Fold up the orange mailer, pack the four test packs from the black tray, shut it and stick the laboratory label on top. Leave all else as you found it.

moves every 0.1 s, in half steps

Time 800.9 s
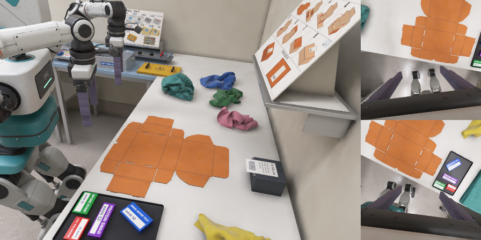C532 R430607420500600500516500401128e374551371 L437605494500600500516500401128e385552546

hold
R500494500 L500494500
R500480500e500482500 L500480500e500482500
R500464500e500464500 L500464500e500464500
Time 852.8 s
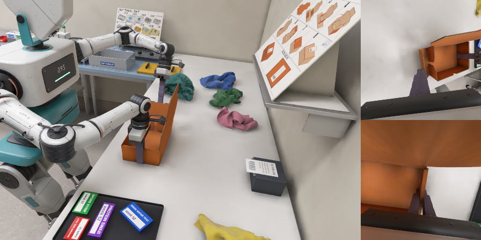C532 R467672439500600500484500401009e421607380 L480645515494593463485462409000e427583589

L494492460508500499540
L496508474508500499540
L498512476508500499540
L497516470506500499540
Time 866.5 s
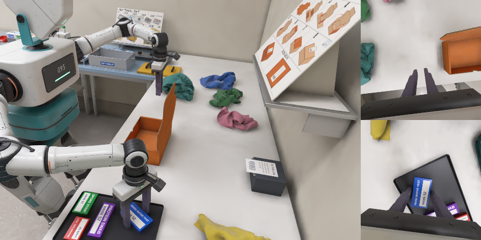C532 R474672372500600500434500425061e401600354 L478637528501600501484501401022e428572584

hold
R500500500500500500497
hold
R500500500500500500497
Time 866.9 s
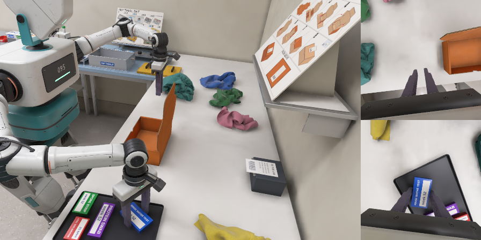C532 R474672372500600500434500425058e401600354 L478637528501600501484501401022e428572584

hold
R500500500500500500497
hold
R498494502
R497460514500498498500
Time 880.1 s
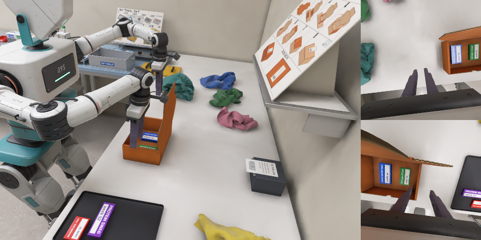C532 R462645434490600502484500401070e422588378 L478637528501600501484501401022e427572584

R463496405499500512500
R463496405499498510500
R465494403501498510500e452494438
R465496403501500508500e448494441
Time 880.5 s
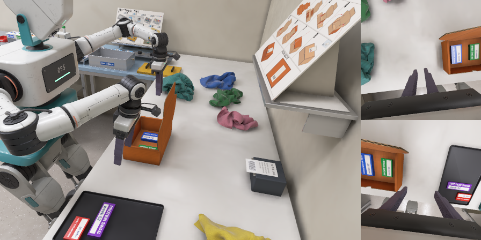C532 R454644413484599503485500401092e411588363 L478637528501600501484501401022e427572584

R467496405501500506500e444494443
R465498405501500506500e443488449
R465500403499500506500e441492453
R465506405e444504459
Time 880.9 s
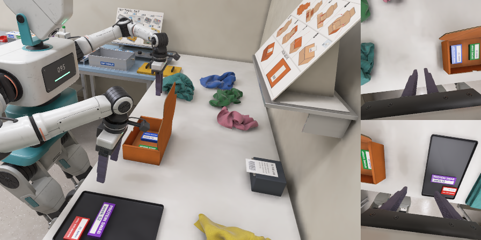C532 R447644395480598503485500401092e398587352 L478637529501600501484501401022e428572584

R465512405500498502500e438506460
R467522407500498502500
R467530409
R466542415498500500500
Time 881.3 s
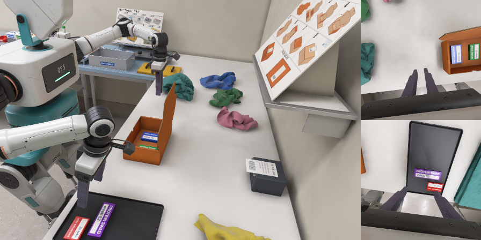C532 R439648375479598503485500401092e384589344 L478637528501600501484501401022e427572584

R468548421
R471550432
R479544448
R487526471
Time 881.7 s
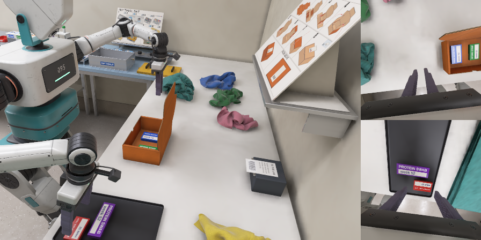C532 R432659359479598503485500401092e373593340 L478637528501600501484501401022e427572584

R497508490
hold
hold
R496528498
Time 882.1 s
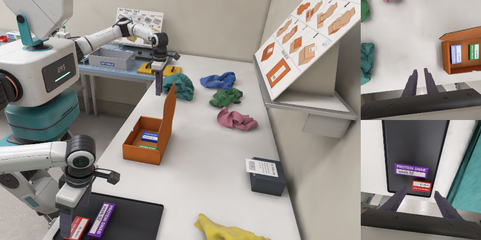C532 R432660359480598503486500401092e373593340 L478637529501600501484501401022e427572584

R494556497
R496550498
R500526500500500500497
R500510500500500500496
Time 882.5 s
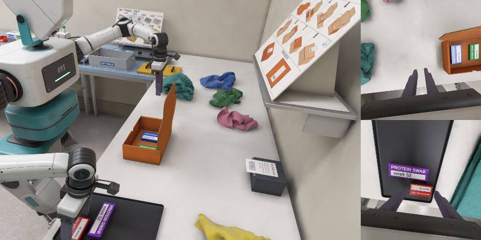C532 R431669359479598503486499401091e372596340 L478637528501600501484501401022e428572584

R500506500
R500502500500500500497
hold
R500500500500500500497
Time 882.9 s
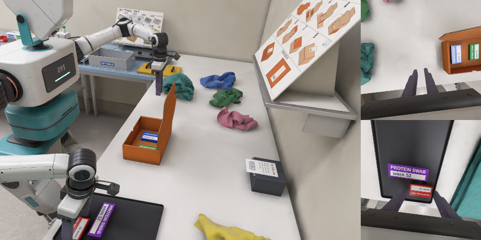C532 R431670359479598503486499401082e372596340 L478637528501600501484501401022e427572584

R500500500
R500500500500500500497
hold
R500500500500500500497
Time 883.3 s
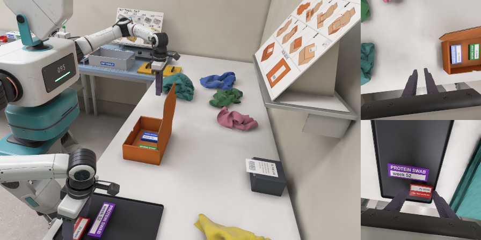C532 R431670359479598503486499401076e372596340 L478637528501600501484501401022e427572584

hold
R500500500500500500497
hold
R500492502500502500497
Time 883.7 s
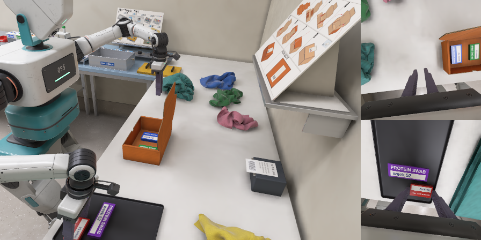C532 R431670359479598503485499401074e372596340 L478637528501600501484501401022e427572584

R505460514500506498500
R511426531502508496500
R519420554501514494500e513476505
R525434576501522492500e525478508
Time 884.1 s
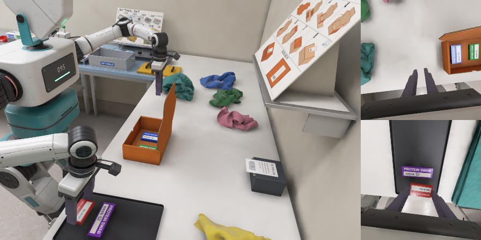C532 R434655367483598505477501403073e374593340 L478637528501600501484501401022e428572584

R529448590503528490500e527480509
R527456594503530490500e531488511
R527462596505532489500e536486515
R528468600505536491500
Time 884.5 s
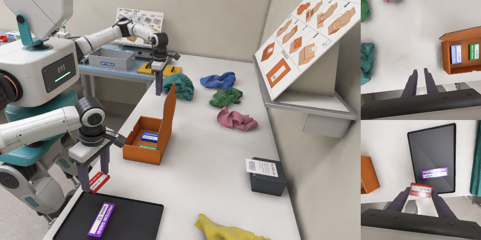C532 R441646388493599509455505411073e381589343 L478637529501600501484501401022e427572584

R528476602507540493500
R526482604508542495500
R526490604508544497500
R528494606508544497500
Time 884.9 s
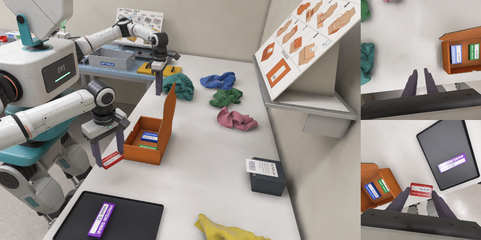C532 R447643411500599515429511430073e392587348 L478637528501600501484501401022e428572584

R528498604508544499500
R530500602508544501500e561488548
R532502601506544503500e562484554
R534504601507542505500
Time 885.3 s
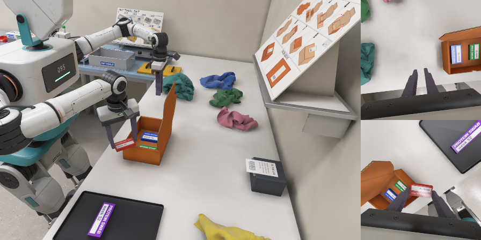C532 R454643433504598518411511457073e406584358 L478637528501600501484501401022e428572584

R534506601507540505500
R536506599505540506500
R538504599505538506500
R538506599505536508500
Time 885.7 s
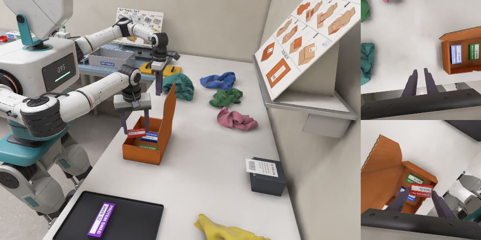C532 R463644455504598520401507485073e419583375 L478637529501600501484501401022e428572584

R539508597503534508500
R541510594501534506500
R541518592501532506500
R538532585503528506500
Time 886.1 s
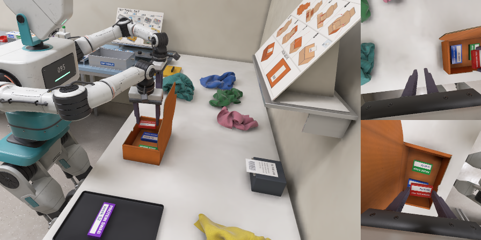C532 R472647475503598520400501509073e428584396 L478637529501600501484501401022e428572584

R528562558502520504500
R515586527500510500500
R507582507
R502560502
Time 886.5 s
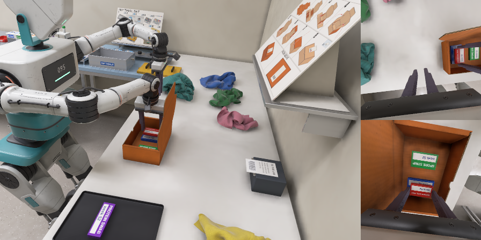C532 R475663481503598520401500516073e431592405 L478637528501600501484501401022e428572584

R500534500e500510500
R500516498500500500514
R502506498
R500506498
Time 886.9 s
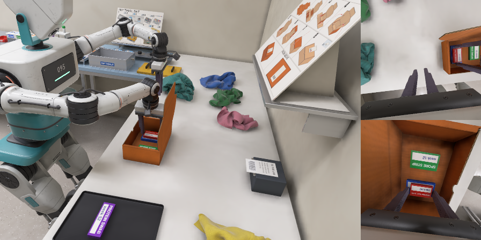C532 R475667481503598520401500516087e431593405 L478637528501600501484501401022e428571584

hold
hold
hold
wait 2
R500454500
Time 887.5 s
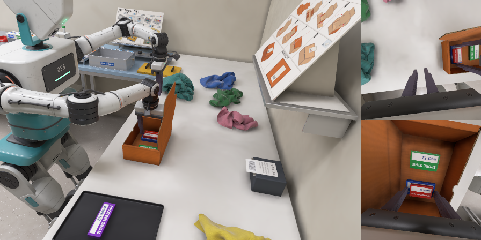C532 R474667481503598520401500516087e431594405 L478637528501600501484501401022e428571584

R500412496
R494402478
R486420457
R477450430498500500500
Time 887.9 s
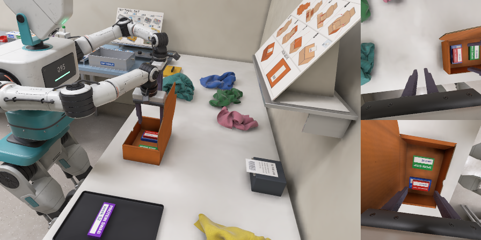C532 R473649476503598520401500516087e429584400 L478637529501600501484501401022e428571584

R471478408496500500497
R470494398496500500500
R470498394496498500500
R472500394494498503500
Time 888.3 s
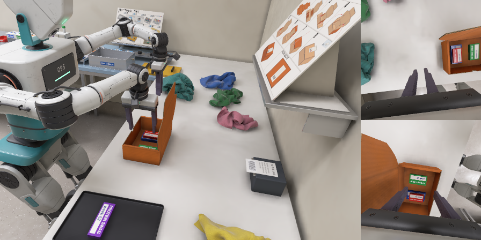C532 R466646455504598518401501516087e422582380 L478637528501600501484501401022e428571584

R474498396494500503500
R476498396494500503497
R478496394492498501500e449496435
R480494393492498501497e446494439
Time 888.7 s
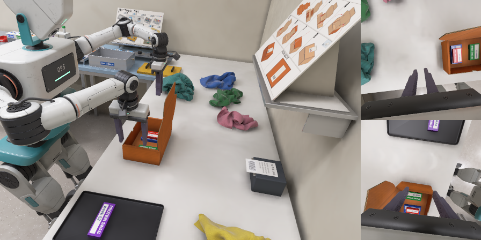C532 R460645432504599514401501515081e411582364 L478637528501600501484501401022e428572584

R482494393492500503500e446498445
R482498393492500503497e445500449
R482500393492500503500
R484504393492498503497
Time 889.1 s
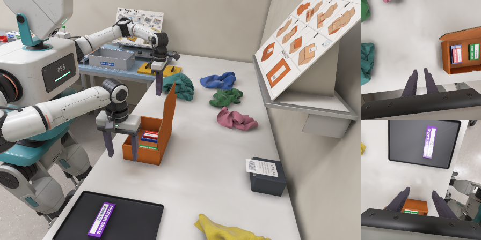C532 R456644409502600509401501515075e398583353 L478637528501600501484501401022e428572584

R486510393492498503500
R484520395492500503497
R484532399492500503500
R483544405492500501497
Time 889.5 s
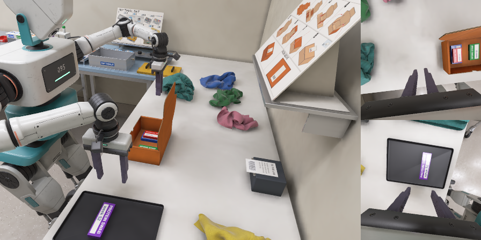C532 R452648386501600504401500514069e387586346 L478637528501600501484501401022e428572584

R483552411492500501500
R487552423494500501497e466514485
R490546441e471506489
R493526467498500500497e487504495
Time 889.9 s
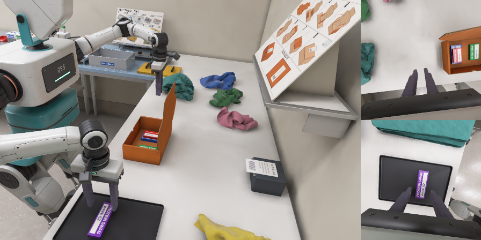C532 R448659370500600500401500514063e378589342 L478637528501600501484501401022e427572584

hold
R500500500
hold
R500506500
